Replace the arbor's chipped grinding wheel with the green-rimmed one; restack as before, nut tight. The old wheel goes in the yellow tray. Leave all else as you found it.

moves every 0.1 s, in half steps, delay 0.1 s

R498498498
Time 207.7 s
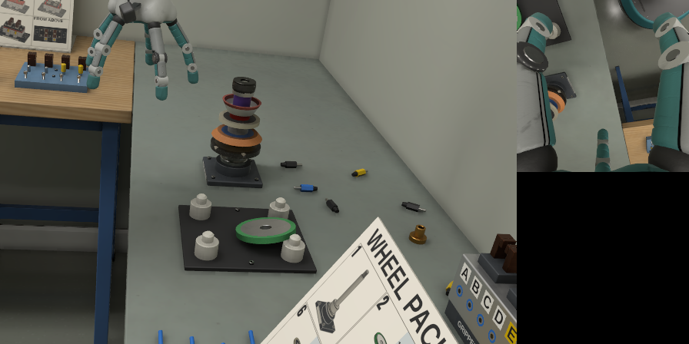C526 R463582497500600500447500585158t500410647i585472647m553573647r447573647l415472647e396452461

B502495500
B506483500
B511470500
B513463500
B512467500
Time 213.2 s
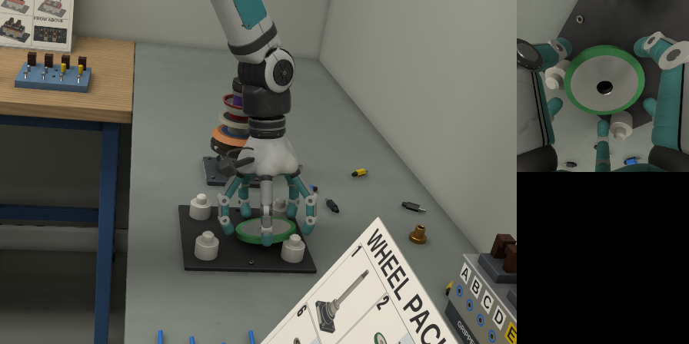C526 R524632473516598484506515599116t500434646i563480647m539553646r461554646l437480647e457489463

hold
Rt500504501i497501500m497496501r502497501l503501500
Rt500507501i494502500m495493501r504494501l506502500
Rt500510500i491503500m493491501r506491500l509503500
Rt500509500i490503500m492489501r506491500l510503500
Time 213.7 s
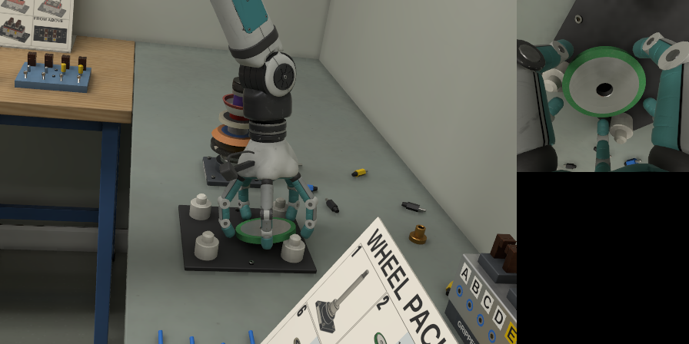C526 R524632474515598486506514599111t500438647i560481647m538553646r463551647l440481647e457489462

Ri501500500m493490501r506491500l511503500
Rt500503499i494502499m496494500r504495499l506502499
Rt500515497i477508495m486481496r513482495l520507495
Rt500527493i461513488m477468489r522470488l534511489
Rt500530492i458514486m475465486r524467485l538512486
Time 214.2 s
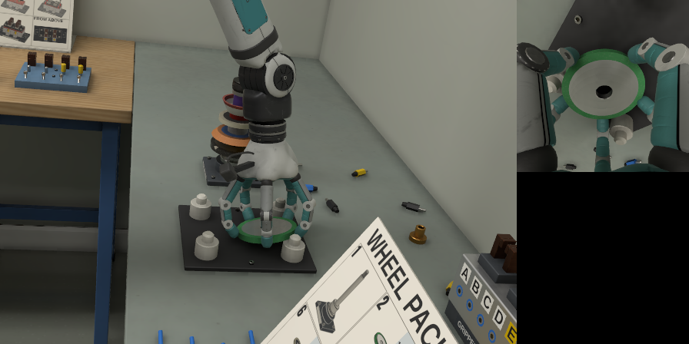C526 R524632473515598485506514599092t500446646i554483646m533545646r469543646l450484646e457489462

hold
Rt500528492i460513486r524468486
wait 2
R498488500
R496476500500500500500
R500464498504498504500
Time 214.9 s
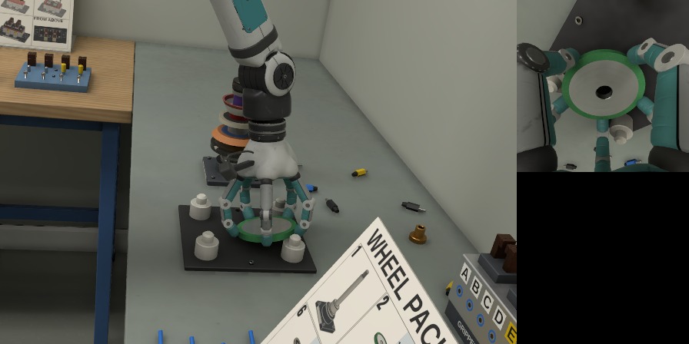C526 R524630474515598485506514599092t500447646i553483646m532545646r469543646l450484646e456488462

R507460488508500508500
R523462473511500513500
R534472462517500519500
R540482456519500521500i460514486m477464486r525468486
R538492456517500519500
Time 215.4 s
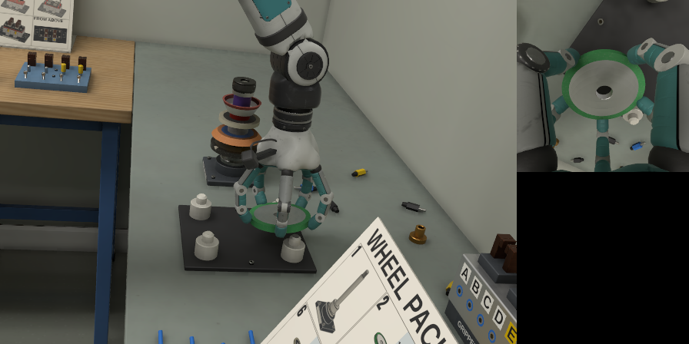C526 R530623467501600497505503600092t500447646i553483646m532545646r469543646l451484646e459488453

R530498466511500513500
R519500477508500506500
hold
hold
R498496500
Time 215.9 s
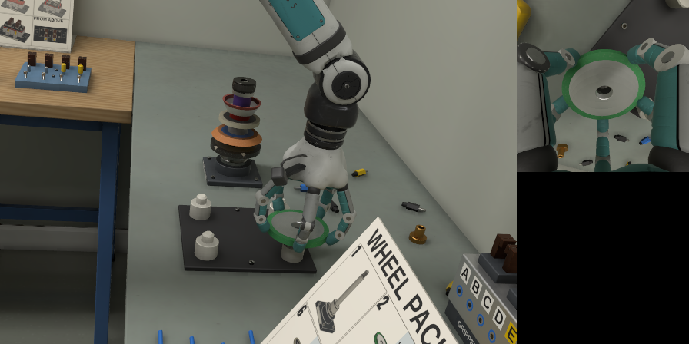C526 R535623462494600504505497600092t500446646i553483646m532545646r469543646l451484646e462493449

hold
hold
R500504500
R500512500
R498516500
R498518500
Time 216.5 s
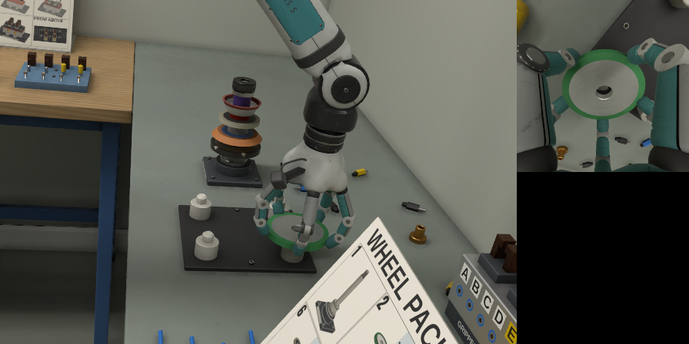C526 R535626462495600503505497600092t500446646i553483646m532545646r469543646l451484646e463495449

R498518500
R498516500
hold
Ri460515486m478464486r526469486l536512487
hold
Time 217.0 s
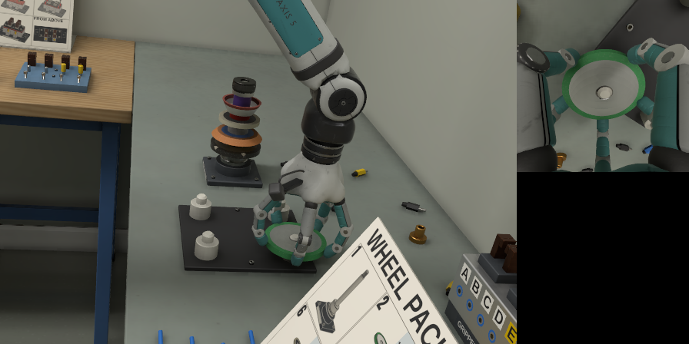C526 R535629462495600503505497600092t500447646i553483646m533545646r469543646l451484646e465497449

hold
R498498500t500515497i479508496m488481496r513483495l519506496
Rt500499500i499500500m499500500r500499500l500499500
Ri501500500m500501500r499500500
Rl499500500
Rt500501500m500500501r500501500
Rt500499500i501500500m501500500
Rt500496500i504499500m503503500r498504500l496499500
Rt500491500i508498500m505507500r494508500l490497500
Ri507498500r494508500l489496500
Ri504499500m502503500r496505500l493498500
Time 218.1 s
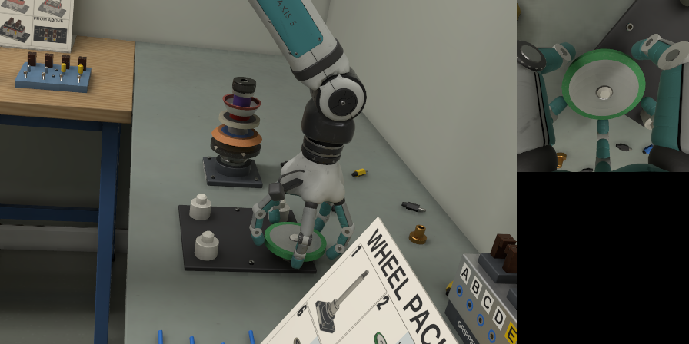C526 R535629462495600503505497600112t500436646i562480646m538552646r463551647l440481647e465497449

Ri500500501l498499500
Ri499500500
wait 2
R498480498500502500500
R496462502t500502500i498501500m499498500r501498500l502501500
R491446514500504500500t500505500i495502500m497495500r503496500l505502500
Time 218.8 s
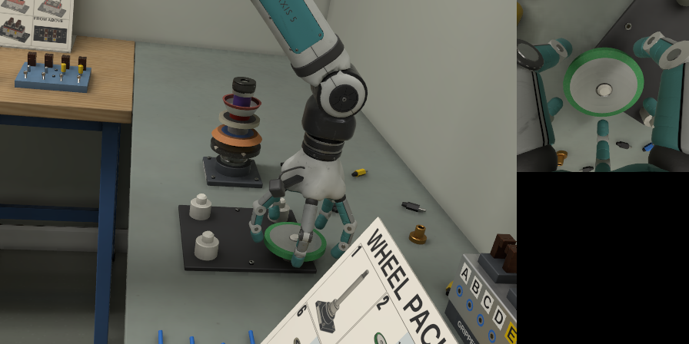C526 R535625462495600503506497600114t500435646i562480646m538553646r462553647l438480647e463494449

R486436529500508500500t500508500i492503500m495493500r505493500l508503500
R481432547498512500500t500510500i490503500m494492500r506492500l510503500
R475434559498516500500t500508500i489503500m493491500r507491500l511503500
R472438567498518500500t500509500i489503500m493491500r507491500l511504500
R470442571498518500500t500509500i489504500m493490500r507490500l511504500
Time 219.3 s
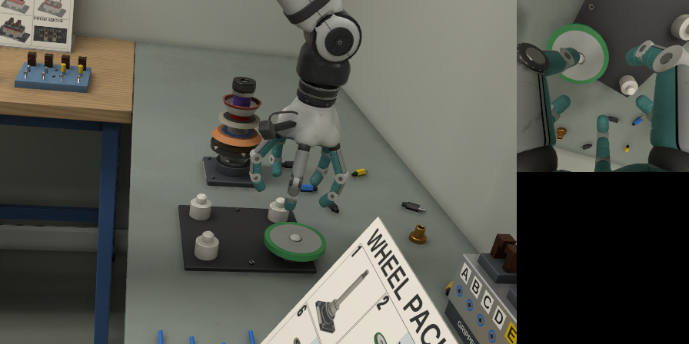C526 R530608475496600503518498598086t500448646i548484647m530541646r470541647l452484647e454482455

R468448572498520500500t500510500i489504500m493490500r507490500l511504500
R470450575500520498500t500511500i494502500m494492500r506492500l506502500
R470452575500520498500t500504500i495501500m497496500r503496500l505501500
R470454575498522500500t500504500i496501500m498498500r502497500l504501500
R468458576498522500500t500503500i494502499m497496499r503495499l506502499
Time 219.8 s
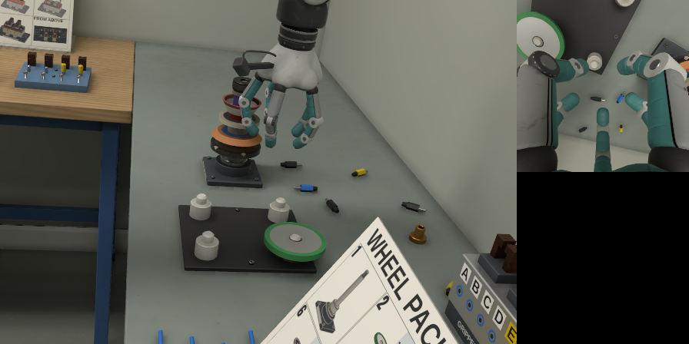C526 R522595496498600501537500593062t500460646i537488647m523531646r477531647l463488647e445475463

R468460578500522498500t500512496i484505494m490486494r510486494l516505494
R468460578500520498500t500501500i500501500m500500501r500501500l500500501
R468460578500518500500i504499502m503504502r497504502l496499502
R468464578500518500500r495507503
R470466579500516500500
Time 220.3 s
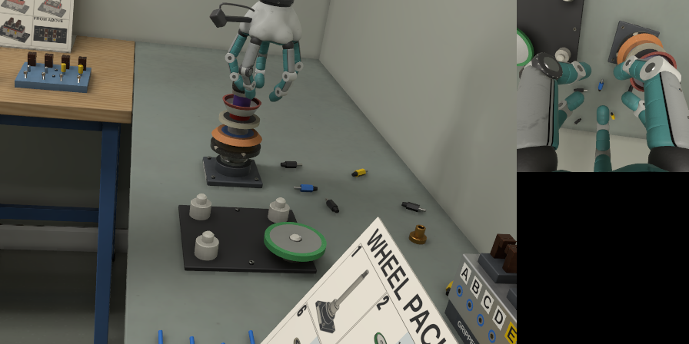C526 R513584519499600501554500584056t500463646i534489647m521529647r479529647l466489647e438472471

R472474571500512500500
R477480559500510500500
R482490541500506500500
R489498525
R493500510
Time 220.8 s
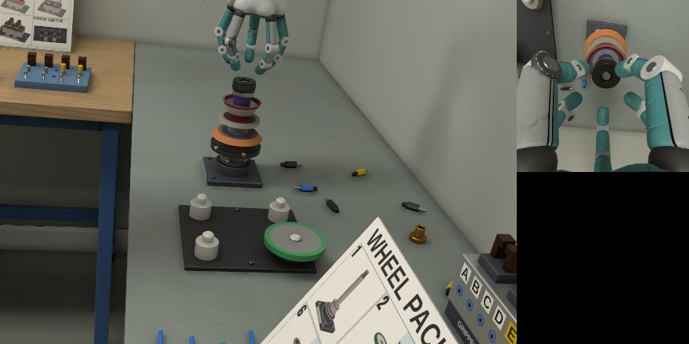C526 R508580533500600500561501579058t500463646i535489647m522530647r478530647l465489647e435473476

hold
hold
R500498496500502500500
hold
hold
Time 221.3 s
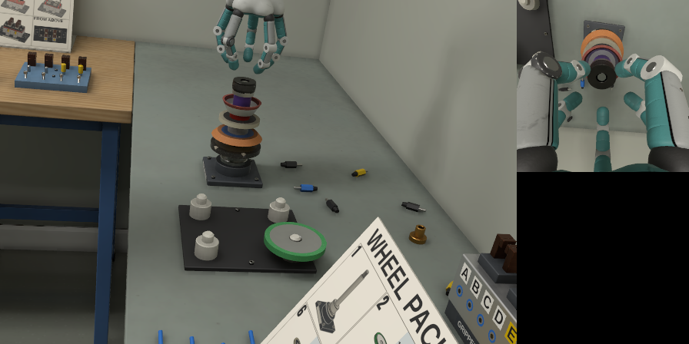C526 R508581534500600500561501579058t500463646i535489647m522530647r478530647l465489647e435474477

hold
hold
hold
R500498496
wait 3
R500512496
R500526496
R500532496
R500532496
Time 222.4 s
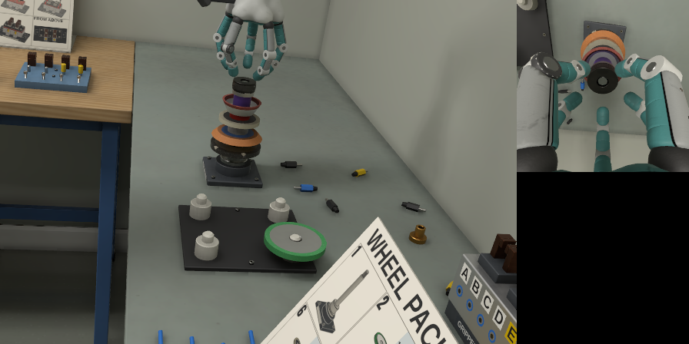C526 R508585534499600500561501579058t500463646i535489647m522530647r478530647l465489647e437476478

R500528496
R500520498
R498510498
hold
hold
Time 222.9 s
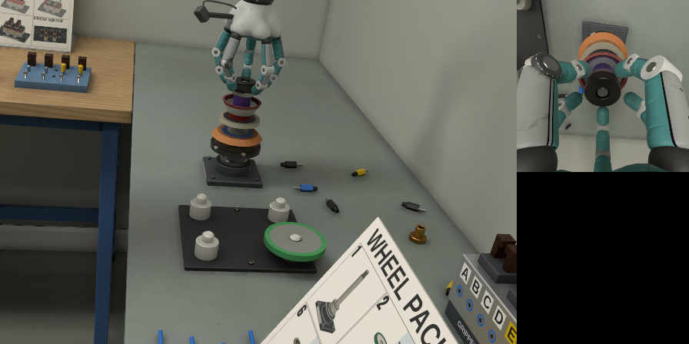C526 R508591534500600500561501579058t500463646i535489647m522530647r478530647l465489647e438477479

Rt500501500i498501500m499498500r501498500l502501500
Rt500504500i494502500m497495500r503496500l506502500
Rt500508500i491503500m495493500r505493500l509503500
Rt500510501i490503500m494492500r506491500l510503500
Rt500511501i489503500m493491500r507491500l511503500
Rt500505500i499500499m496495500r503495500l501500499
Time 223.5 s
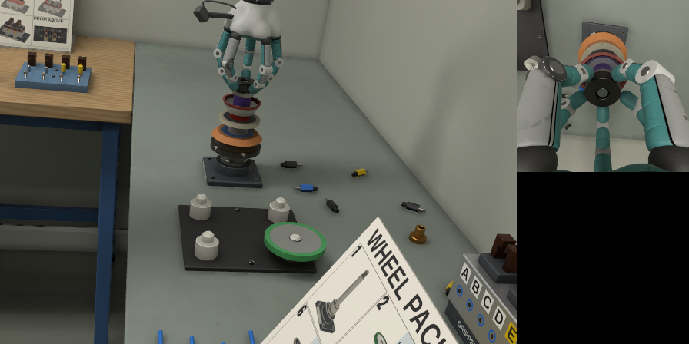C526 R508591534500600500561501579043t500470647i528491647m517524647r483524647l473491647e438477479

Rt500506497i490503495m495493496r505493496l510503495
Rt500517490i475508485m486481486r514481486l525508485
Rt500526484i463512476m479471476r521471476l536512476
Rt500529482i461512472m478469473r522469473l539513472
Rt500528483l538513473
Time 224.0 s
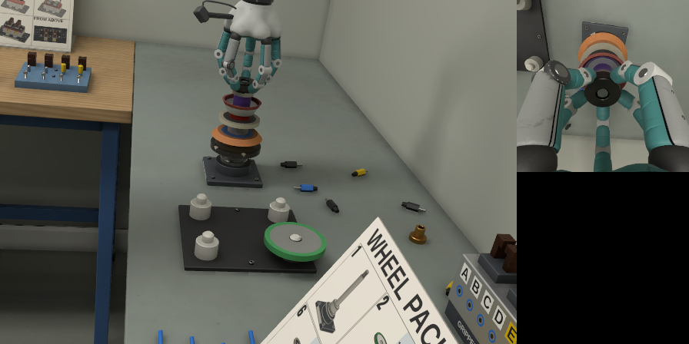C526 R508591534499600499561501579036t500474646i526493647m515521646r485521646l475492647e438477479

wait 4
R500494498
hold
Ri461510473r521469474
hold
hold
R500494498502456498500
R500494498502414500500
R500494498500400500500i462508474m481468474r524470474l536517473
R502494496500398500500i462506474m484467475r526471474l536519473
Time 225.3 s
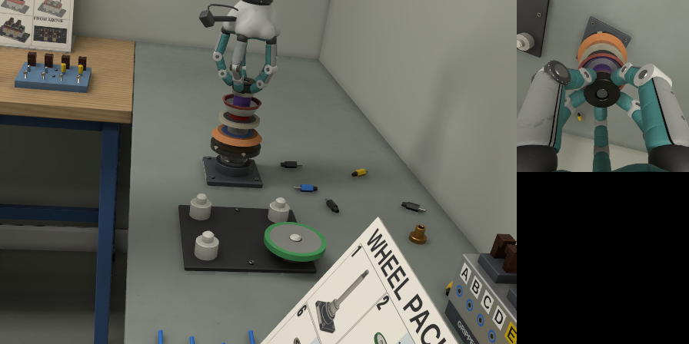C526 R508591534500600499516501599036t500474646i525494646m512522646r483520646l475489647e438477479

R502494498502396500500
R500494498502398500500
R500494498500398500500i461509473m478469474r520468474l537514473
R498494496500398500500
R498494496502400500500
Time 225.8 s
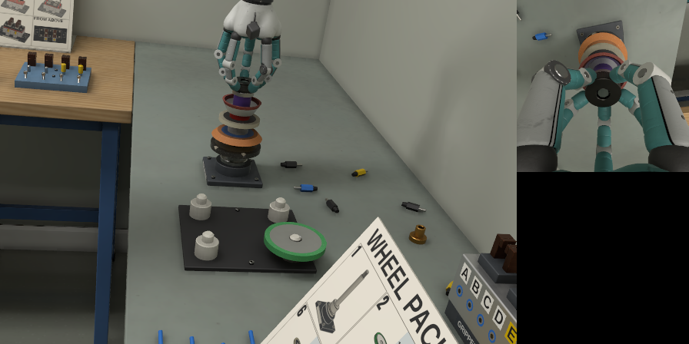C526 R508591534500600499428500569036t500474646i526492647m516520646r486522646l475493647e438477479

R500494496502400500500
R500494496500400500500
R500494496500400500500t500521488i469508482m482475482r515474482l529510482
R500494496502400500500t500508496i489503495m493491495r506490495l511504495
R500494496502406500500t500499500i499500500m500499500r501500500l500501500
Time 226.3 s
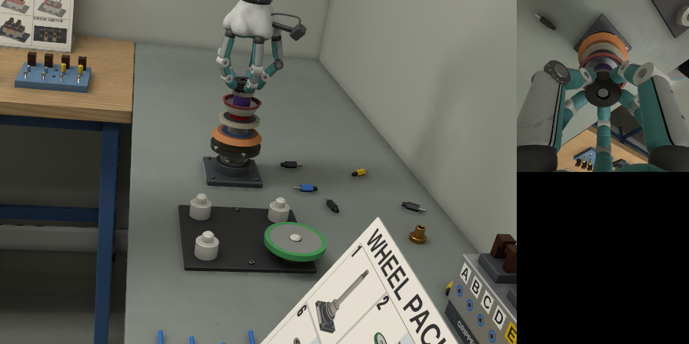C526 R508591534500600499400500491036t500474646i526492647m516521647r486522646l475493647e438477479

R500496498500442500500i500499500m501500500r500501500l500501500
R498496498500480500500t500499500i500499500l500500499
Ri500499499m500499499r500500499l500500499
R498498496500508500500t500497500i502499499m501501499r499501499l498500499
R500498496500544500500t500493499i506497499m504505499r496505499l493498499
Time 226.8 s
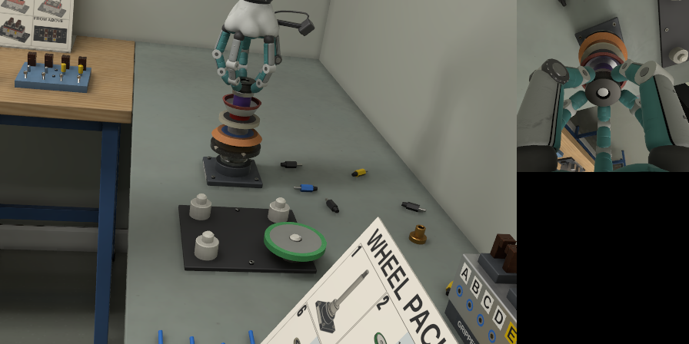C526 R508590534500600500409500459042t500471647i528491647m518523647r484524647l472492647e438477479

R500498498500584500500t500492499i507497499m505507499r494506499l492497499
R498498498500602500500t500496500i505498500m503505500r495504500l495497500
R498498496500604500500i502500500
R498498496500604500500
R500498496500604500500
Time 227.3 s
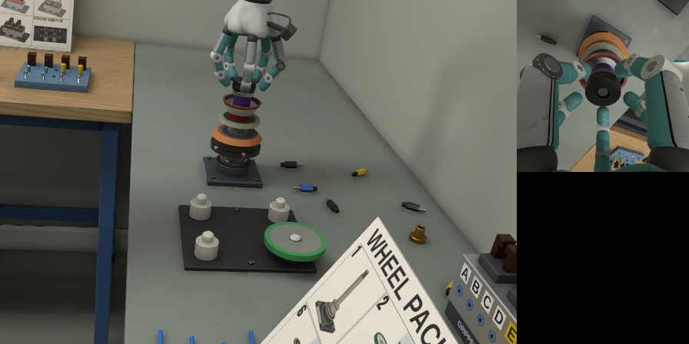C526 R508590533500600500411500546056t500464646i535489646m521529646r479529646l466489646e438477479

R500498498500604500500
R498498498500604500500
R498498498500604500500
R498498496500604500500
R500498496500604500500
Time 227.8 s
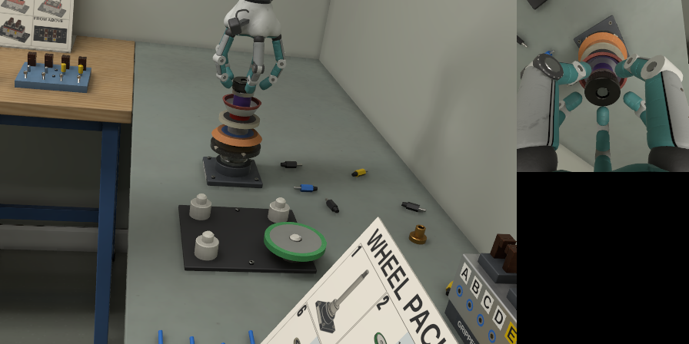C526 R508590534500600500490500600056t500464646i535489646m521529646r479529646l466489646e438477479

R500498498500604500500
R500498498500604500500
R498498496500604500500
R498498496500604500500
R500498498500604498500
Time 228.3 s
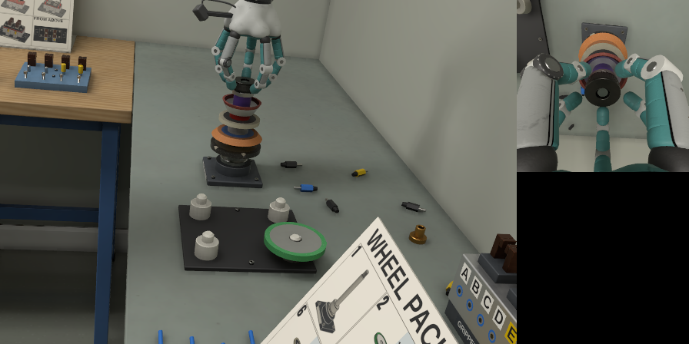C526 R508590533500600500572501570056t500464646i535489646m521529646r479529646l466489646e438477479

R500498498500604498500
R498498496502604500500
R498498496502604500500
R500498496500604500500
R500498498500604500500
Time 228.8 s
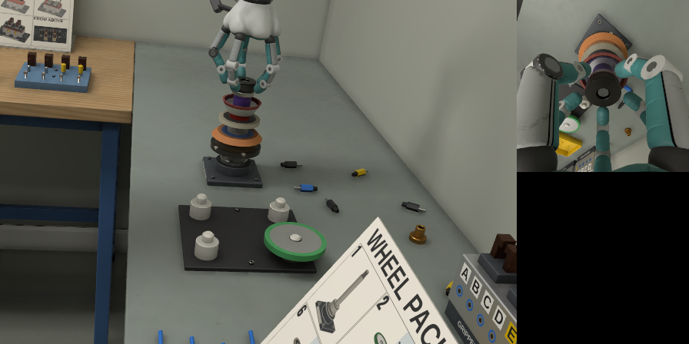C526 R508590533500600500595500468056t500464646i535489646m521529646r479529646l466489646e438477479

R500498498500604500500
R498498498500604500500
R498498498500604500500
R498498496500604498500
R500498496500604498500
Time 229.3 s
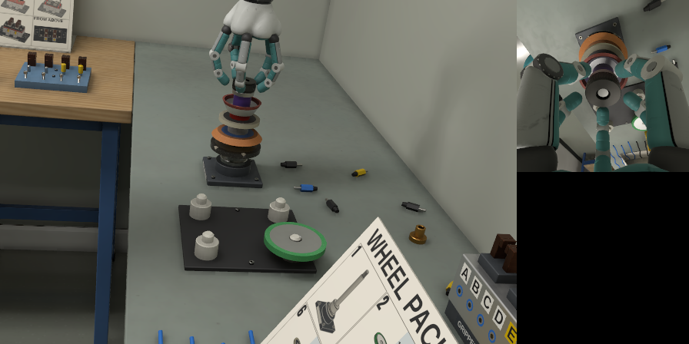C526 R508590534500600500525500403056t500464646i535489646m521529646r479529646l466489646e438477479

R500496498502604500500
R500498498502604500500t500504500i496501500m498497500r502497500l503501500
R498498496500602500500t500507500i493502500m495494500r504495500l507502500
R498498496500576500500t500510500i490503500m494492500r506492500l509503500
R498498498500534500500t500511500i489503500m493491500r506491500l511504500
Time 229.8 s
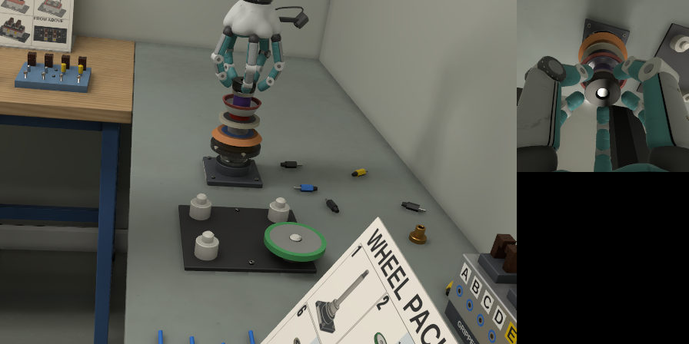C526 R508590533500600500439500421043t500471647i529491647m518524647r482525646l471490646e438477478

R500498498t500502500i490503500m496494500r506491500l510503500
Rt500510494i486505492m491488492r508489493l513504493
Rt500520487i472509481m483476481r516477482l526508482
R500500498500472500500t500528482i464512472m478470473r521470473l534511473
R498496498500430500500t500526484i465511474m478471475r521471475l533511476
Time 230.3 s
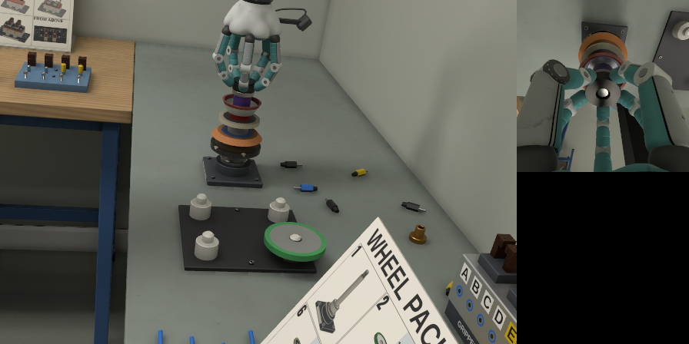C526 R508591534500600500443500418036t500474645i525493646m515521646r484522646l476491645e438477479

R498494498500404500500t500525485i466509476m480471476r521472476l532512477
R498494498500396500500
R498494496502394500500
R498494496502396500500
R500494496500396500500
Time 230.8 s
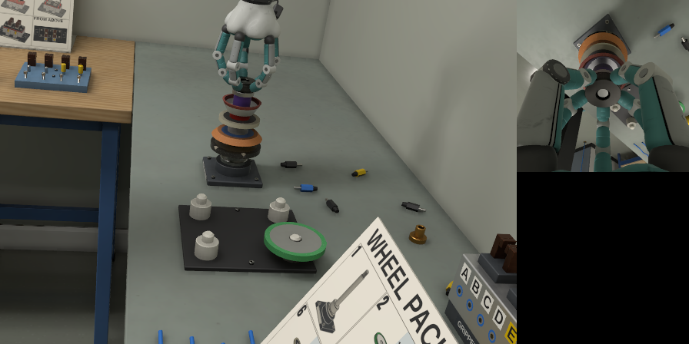C526 R508590534500600500535500406036t500474645i525493646m515521646r485522646l476491645e438477478

R500494498500396500500
R500494498500396500500
R500494498500396500500
R500494498500396500500
R500494498500396500500i465508476m481470476l532513477
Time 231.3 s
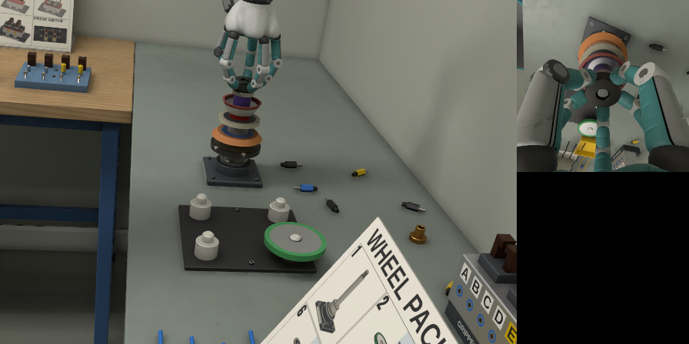C526 R508590534500600500598500478036t500474645i525493646m515521646r485522646l476491645e438477479

R500494498500394500500
R500494498500394500500
R500494498500396500500
R500494498500396500500
R500494498500396500500
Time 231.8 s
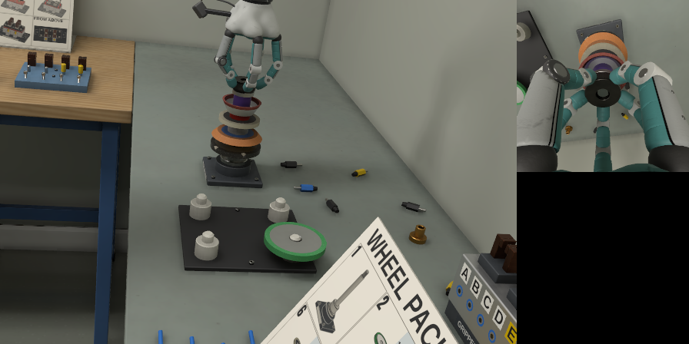C526 R508590533500600500571500570036t500474645i525492646m515521646r485522645l476491645e438477479

R500494498500396500500
R498494498500396500500
R498494498500396500500
R498494498500396500500
R498494498500396500500
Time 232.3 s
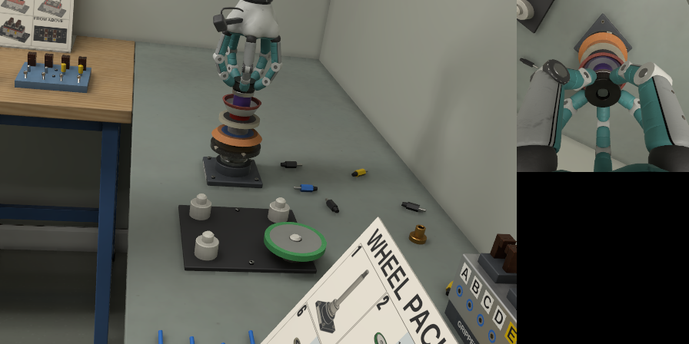C526 R508590533500600500481500598036t500474645i525492646m515521646r485522645l476492645e438477479

R498494498500396500500i465508475r519471476l531513477
R498494498500396500500
R498494498500396500500
R500494498500394500500
R500494498500394500500
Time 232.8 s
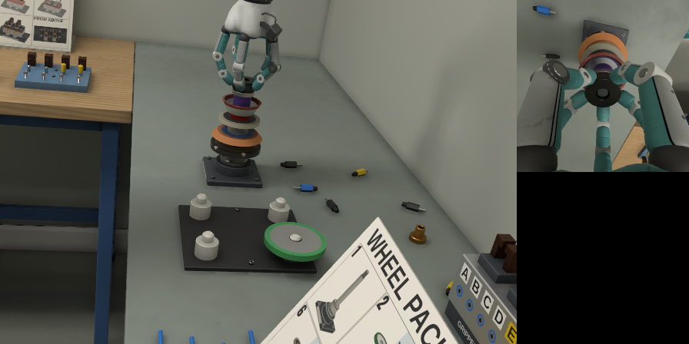C526 R508590534500600499407500537036t500474645i525492646m515521646r485522645l476492645e438477479

R498494498502396500500t500516492i477505487m487480487r513481488l520509488
R498494498502396500500t500503499i496501499m497496499r502496499l504502499
R500496498500410500500t500499500i500501500m500501500r499500500l499500500
R500496498500448500500i500500499
Rt500500499i500499499m500500499r500500499l500500499
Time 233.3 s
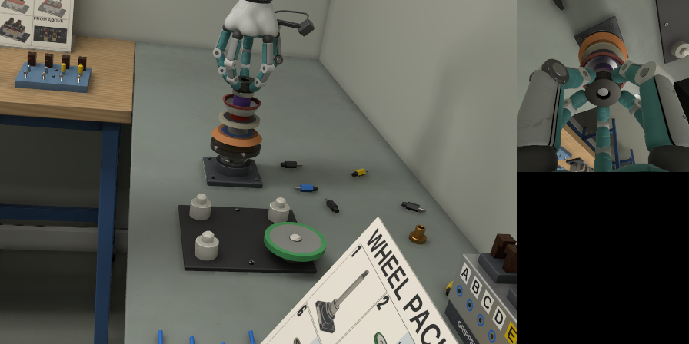C526 R508590534500600500410500457041t500472646i528493647m516523647r483523646l474491646e438477479

R498498496t500499499m500499499r500500499l500500499
R498498496500514500500t500496500i502498500m502501500r499503500l496499500
R498498496500554500500t500492501i506497500m505505500r496506500l492498501
R500498496500588500500i506497500m505506500
R500498496500602500500t500497500i504498500m503504500
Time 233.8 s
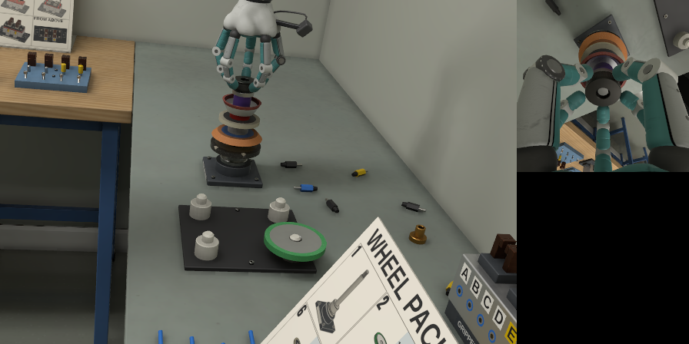C526 R508590534500600500400500492053t500465646i533490646m520527646r480528646l468489646e438477479

R498498498500604500500t500499500
R498498498500604500500
R498498498500604500500
R500498496500604500500
R500498496500604500500
